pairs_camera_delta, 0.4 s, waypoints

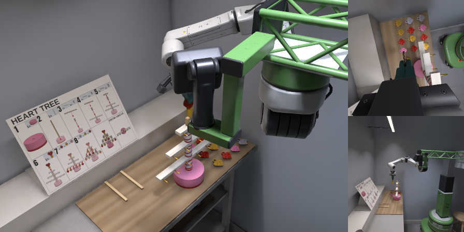R 59 -67 1211, 28 61 74, 71 39 -59, 4. Base. Camera 962, -4 -81 -58

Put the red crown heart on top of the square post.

position x=-9 y=-17 z=-136 rotation rx=-0.5 ry=+0.1 rz=+0.0 grip=-4 | base forward=+0 left=+0 turn_left=+0.0
